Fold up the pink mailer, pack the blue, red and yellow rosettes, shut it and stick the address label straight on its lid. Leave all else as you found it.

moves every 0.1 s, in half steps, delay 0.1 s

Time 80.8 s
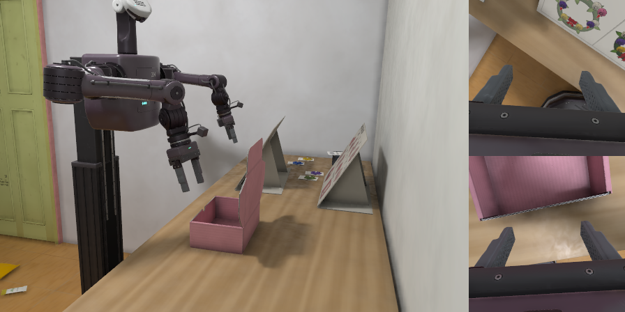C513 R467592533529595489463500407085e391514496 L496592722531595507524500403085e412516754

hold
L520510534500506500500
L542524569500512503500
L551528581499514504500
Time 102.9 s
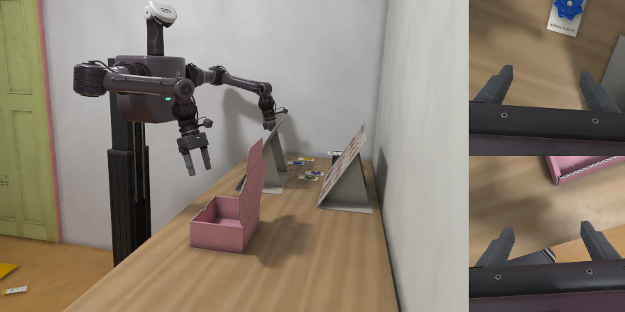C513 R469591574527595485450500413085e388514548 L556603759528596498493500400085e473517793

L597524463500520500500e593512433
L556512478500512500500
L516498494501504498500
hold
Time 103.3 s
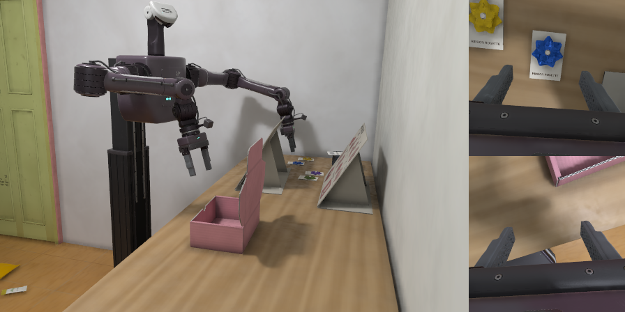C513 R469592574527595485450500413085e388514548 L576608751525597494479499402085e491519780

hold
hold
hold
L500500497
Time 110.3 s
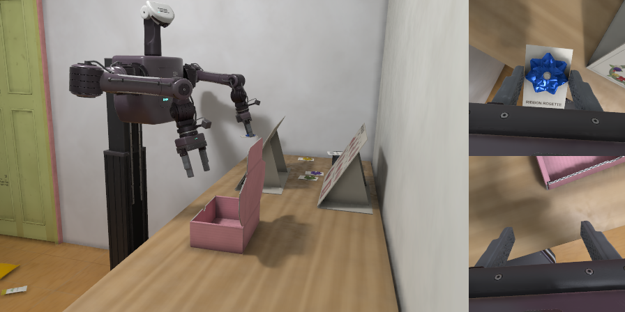C513 R468591568527595485451500413085e386515540 L518592757530595505516500401057e436514793

B504451510
B504445511
B504441513
B505437514
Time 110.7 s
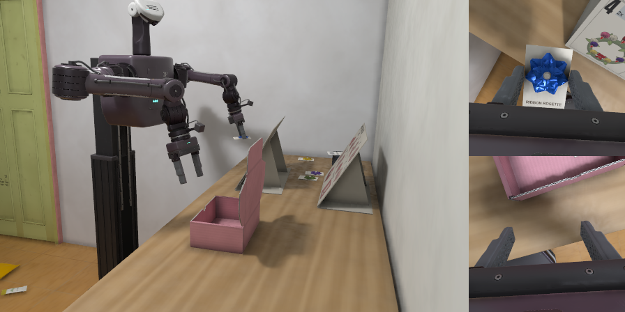C513 R463592549528595486454500411085e383515520 L507592741530595506519500402057e424514774

B506435514
B506433514
B505433514
B505433514
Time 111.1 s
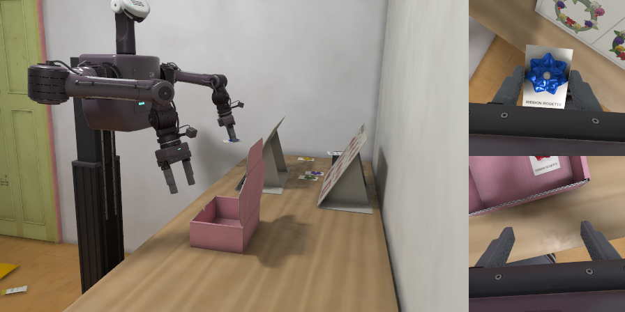C513 R460592525528595487458500409085e381515492 L495591718530595507523500403057e411514748

B505435514
B505438514
B504442513
B504447511
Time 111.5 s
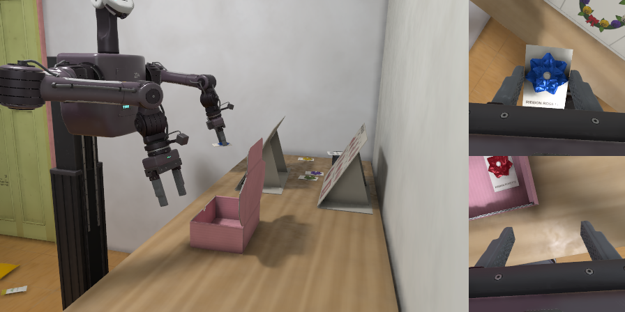C513 R456592500529595488462500408085e379514464 L483591695530595509528500404057e398514721

B503453510
B503459509
B502465508
B502473506
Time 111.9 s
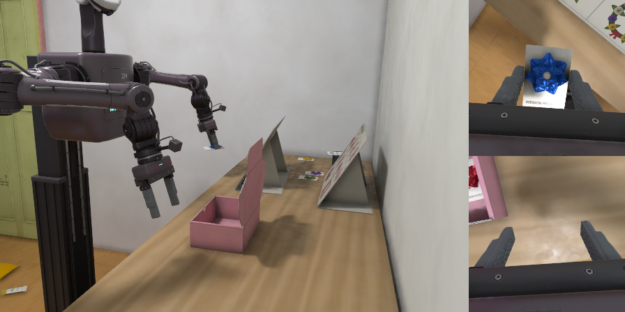C513 R455592482529595489465500406085e379515444 L476591677529595510531500405057e389514701

B502482504
B501490502
hold
hold
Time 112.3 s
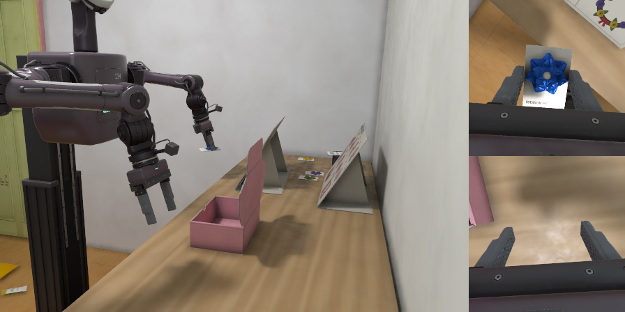C513 R454592474529595490466501406085e379514435 L473591669529595510532500405057e386514692

hold
hold
hold
hold
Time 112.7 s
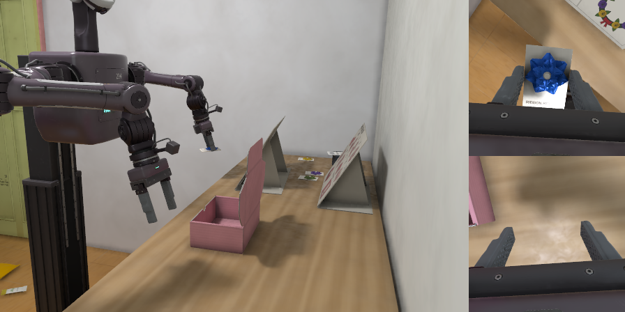C513 R454591475529595489466500406085e379514435 L473592670529595510532500405057e386514692

hold
hold
hold
L519504452500512500500
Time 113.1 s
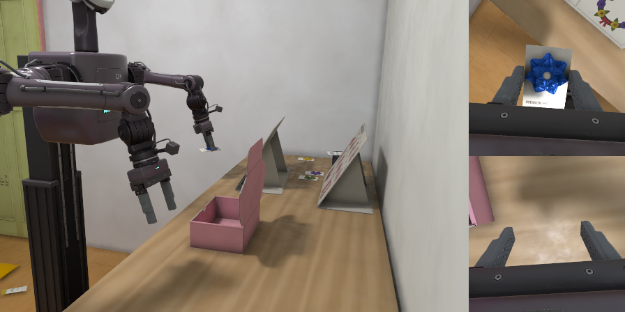C513 R454592475529595490466500406085e379514435 L473591670529595510532500405057e386514692

L540508404500522500500
L547510384500526500500
L545510383500526500500
L537510384500526500500
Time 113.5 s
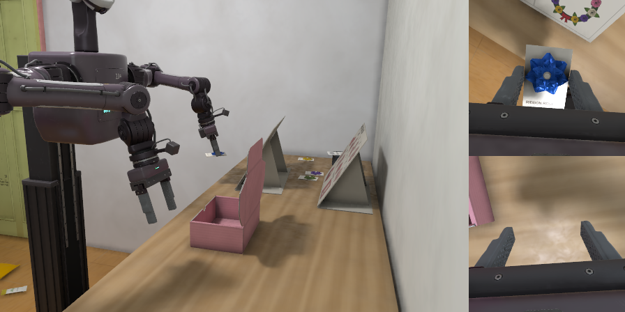C513 R454592475529595490466500406085e379514435 L481594650530595505517500401057e402514694

L527506385500526500500
L516502382498526499500
L509502379498526499500
L502500377500526500500e609510449
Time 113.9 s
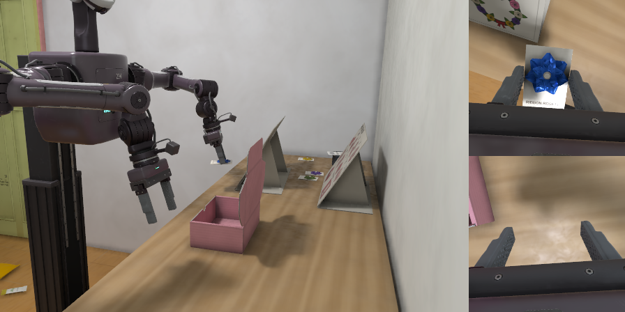C513 R454592475529595490466500406085e379514435 L487595625531595499497500400057e426518689

L501500376500526500500e607506433
L504500379500524500500e603502423
L506502380500518500500e600486406
L510506380502510501500e600462387
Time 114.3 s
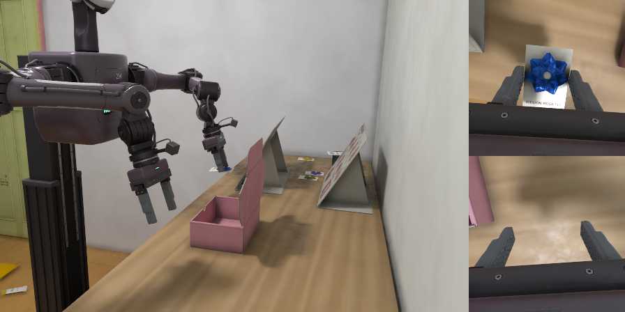C513 R454592475529595490466500406085e379514435 L488596597530595494479500402057e449519675

L516506382504504501500e589454372
L521508386504502501500e572462365
L522508384504502501500e555484365
L522508384503502502500e540502369
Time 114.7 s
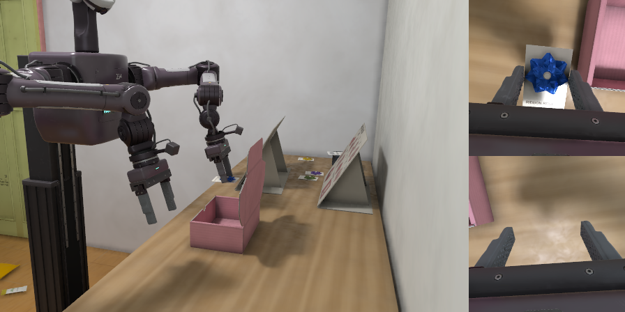C513 R454592474529595490466500406085e379515435 L493598572529596496476504403057e468511648

L522512388503502502500e525508376
L521524400503504502500e513512383
L521538414504504501500e504526396
L522558437e500538420
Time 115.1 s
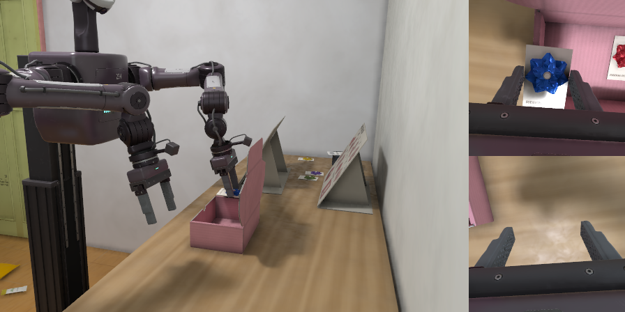C513 R454592474529595490466500406085e379515435 L498602548527596499474507404057e474512621

L520574458e494552442
L514574480e495554469
L507562497e495544487
L501550506e496530495
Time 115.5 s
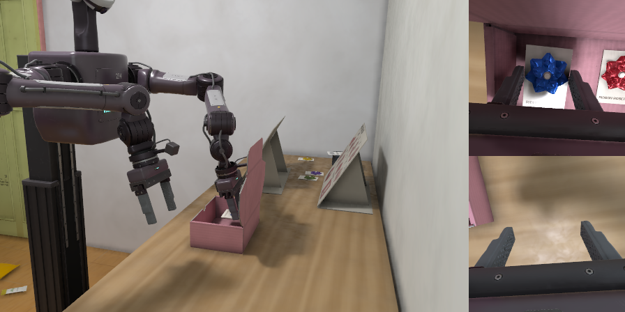C513 R454592474529595490466500406085e379514435 L502618539527596500473508404057e474521607

L499538504
L498522503
hold
hold
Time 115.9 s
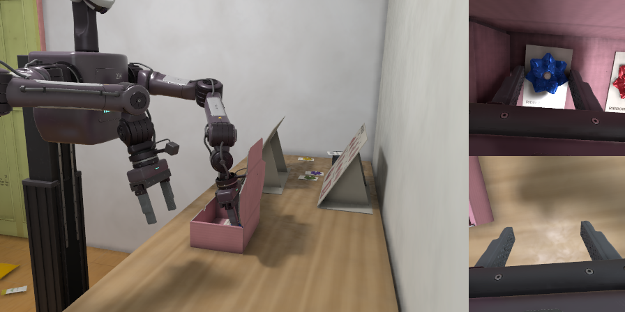C513 R454592474529595490466500406085e379514435 L502624540527596500473507404057e473526606

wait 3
L499500504
hold
hold
L497498500500500500511
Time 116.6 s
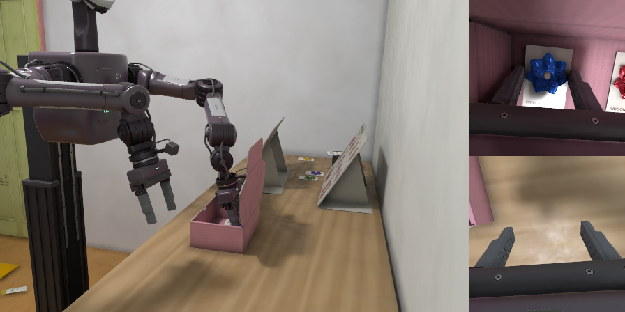C513 R454592474529595490466500406085e379514435 L502625540527596500473507404057e473526607

L496496495
hold
L497492500
L495470504
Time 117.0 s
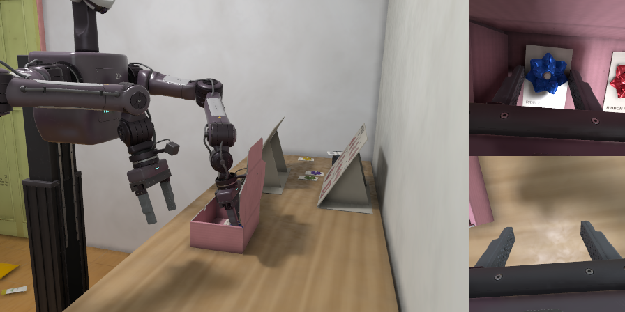C513 R454592474529595490466500406085e379514435 L502624539527596500473507404064e473526606

L491444506
L483422517
L477410533e510448538
L476418556497502500500
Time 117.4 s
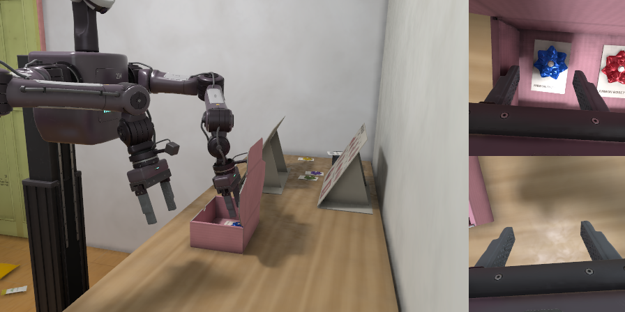C513 R454592474529595490466500406085e379514435 L499611541527596499473507404068e474521610

L475436578496504499500
L475460599494506498500
L474474614494506498500
L475482624494506498500e461494641
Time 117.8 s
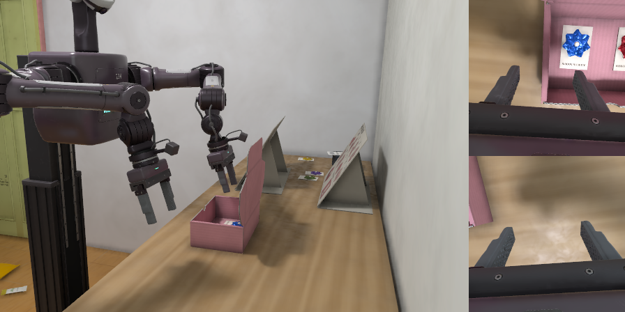C513 R454592474529595490466500406085e379514435 L494599559528596495470504405068e474513630

L478484623494506498500e443496641
L482486624496496499500e433496624
L485488626498484499500e425502611
L491490628500478500500e419508599
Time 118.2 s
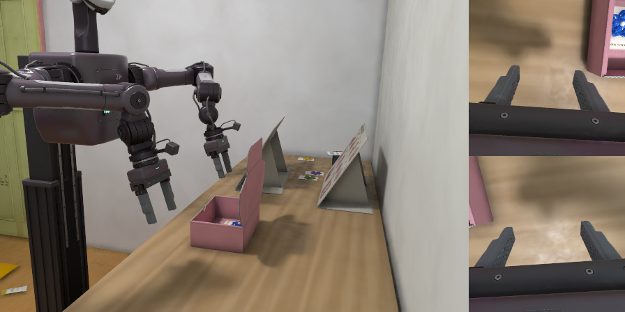C513 R454592475529595490466500406085e379515435 L490596586530595491470500404068e462512660

L497492630500474500500e411510589
L499496631500474500500e404512579
L497494630500474500500
L491492628502474501500
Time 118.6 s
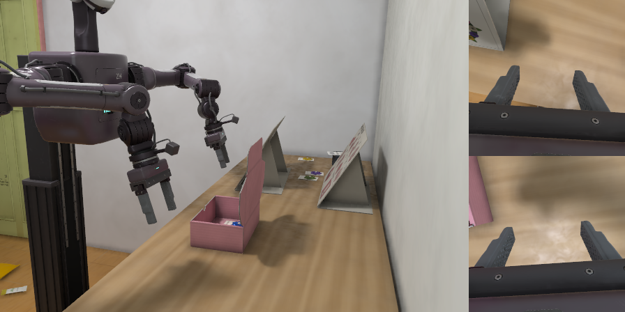C513 R454592475529595490466500406085e379514435 L489594614531595496489500401068e441514681

L481492626502472501500
L470494623500472500500
L461494619500472500500
L452496615500472500500
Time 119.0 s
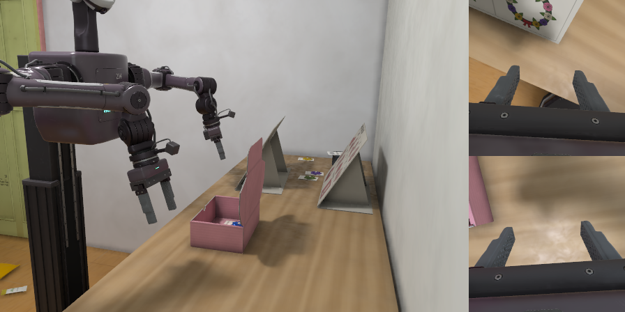C513 R454592475529595490466500406085e379514435 L485593642531595502509499400068e416518692

L446496616501472498500e387494502
Re504502501 L443496616503472500500e393466496
L447494607502474501500e413456488
L469496566500484500500e452474491
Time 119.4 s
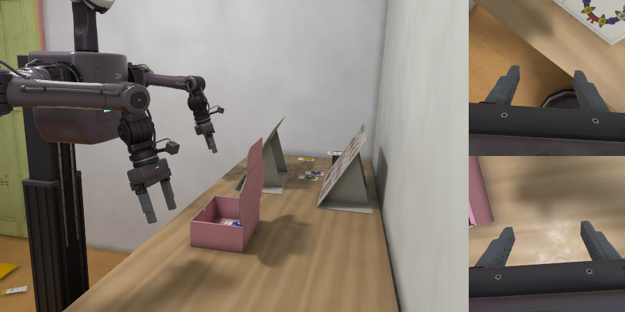C513 R454591475529595490466500406085e379515435 L473592668529595509530500405068e390516693

L490498522e488492496
hold
L500500497
hold
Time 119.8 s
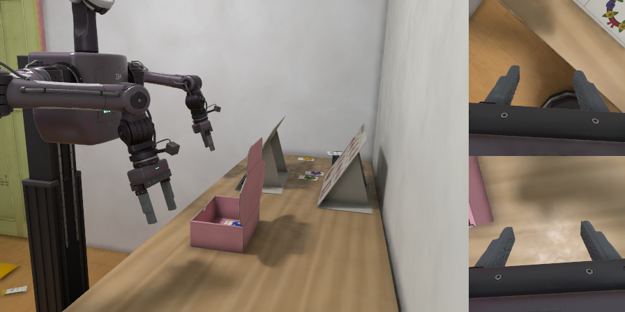C513 R454592475529595490466500406085e379515435 L471592673529595510534500406068e383513692

hold
B500504499
B499511497
B498519495
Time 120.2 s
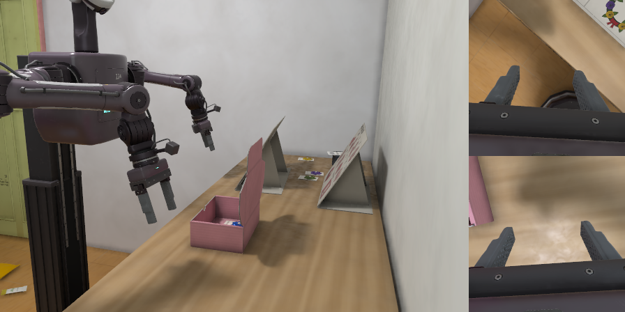C513 R454592475529595490466500406085e379515435 L471591673529595511534500406068e383513692

L498502506500500500500 B498526493
B497533491
B496540489
B496545488
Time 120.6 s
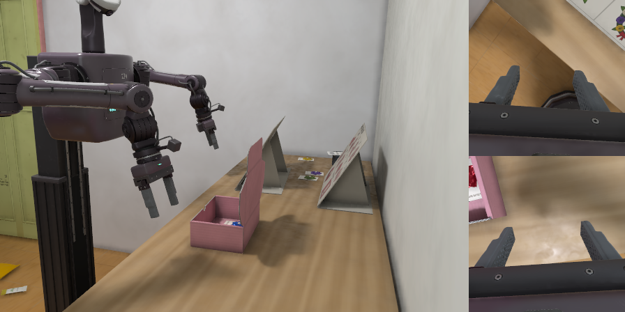C513 R454592486529595489464500407085e378515446 L476592683529595510532500405068e387513703

B496550487
L500500503 B496555486
B496559484
B496561483
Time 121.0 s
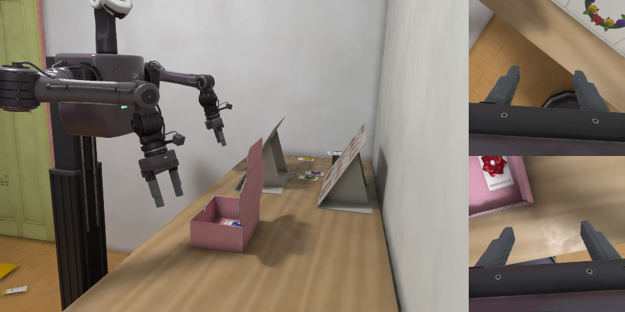C513 R455592507528595488459500409085e377515474 L486591704530595509527500404068e400513730

B495562483
B495563483
B495564483
B495564483
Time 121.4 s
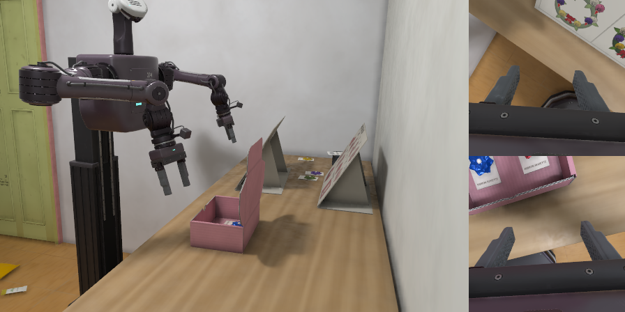C513 R457592528528595486455500411085e377515494 L497592723530595507523500403068e410513749

B495561484
B496558485
B496555485
B496550486
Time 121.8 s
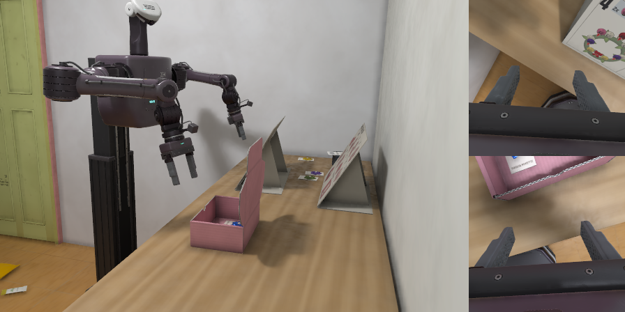C513 R460591550527595485451500413085e379515520 L510592743530595505518500402068e425513773

B496545488
B497539490
B497533491
B498526493
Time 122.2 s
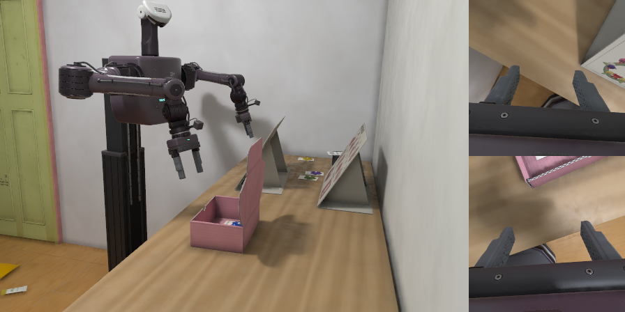C513 R462591566526595484447500415085e380515540 L519592757531595504515500401068e436513791

B498519495
B499511497
hold
hold
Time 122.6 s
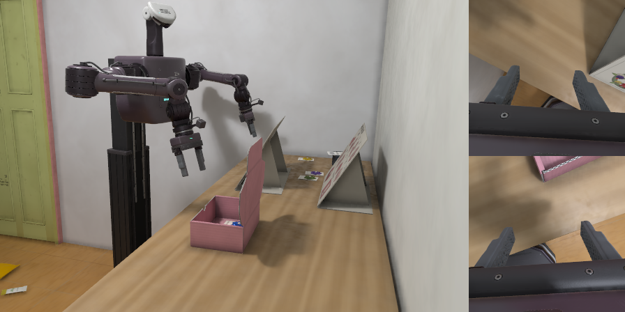C513 R464591572526595483446500416085e381515549 L523592762531595504513500401068e441513799

hold
hold
hold
hold
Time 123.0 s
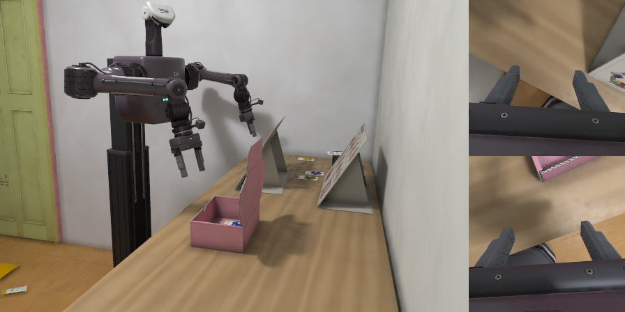C513 R463592571526595484446500416085e381515549 L523592761531595504513500401068e441513798

hold
hold
L504500501500500500517
L541508507500502497500
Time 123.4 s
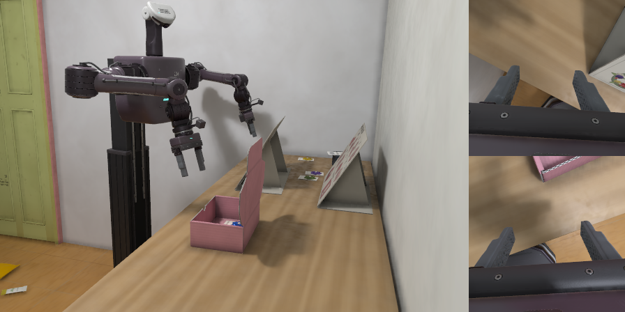C513 R464592571526595483446500416085e381515549 L523592761531595504513500401068e441513799

L583518514501504496500
L602524518501504496500
L604524519502504494500
L601522519500504493500
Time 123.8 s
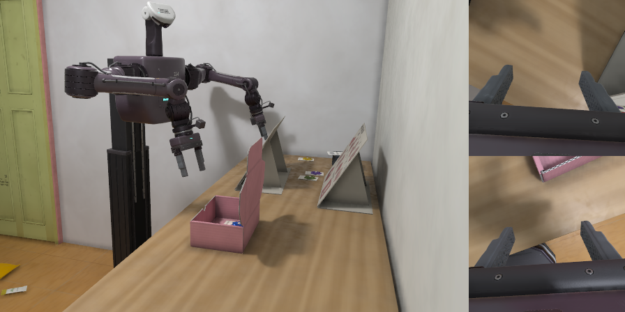C513 R464592571526595483446500416085e381515549 L541596764533594503511500401085e453513798

L600520518500502493500
L602520518502502494500
L602522518502504494500
L602522518500504493500
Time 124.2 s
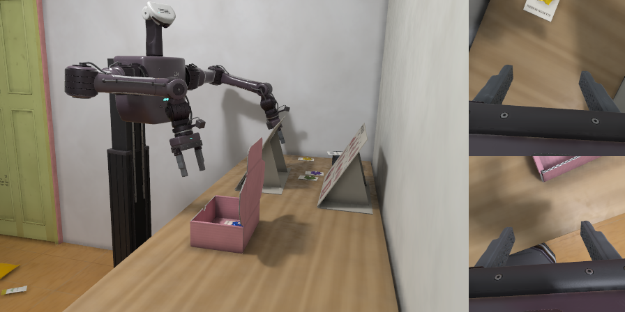C513 R463592571526595483446500416085e381515549 L564601769537593503509500400085e469516793

L602522518500504493500
L602520518502504494500
L593518516502504494500
L558508508
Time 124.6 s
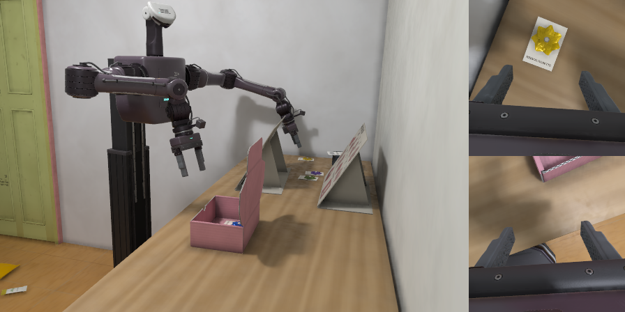C513 R464592571526595483446500416085e381515549 L587607773541591502505500400085e486520784

L518500503
hold
hold
hold
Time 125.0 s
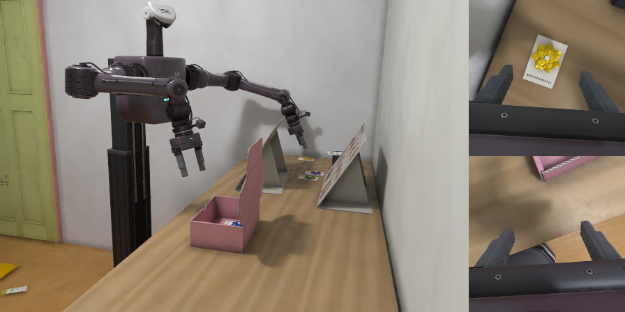C513 R463592571526595483446500416085e381515549 L592608773542591502505500400085e491522779

hold
L498500496
hold
hold
